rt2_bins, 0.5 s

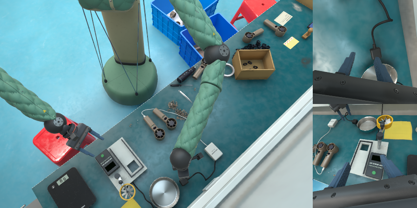R 873 58 209, 27 72 -64, 94 -34 1, 75. L 930 473 104, 8 16 -98, 98 18 10, 48. Camera 1084 362 1221, -40 -4 -91, -8 100 -1

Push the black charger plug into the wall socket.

0 128 128 128 128 128 128 81 155 133 121 98 137 187 144
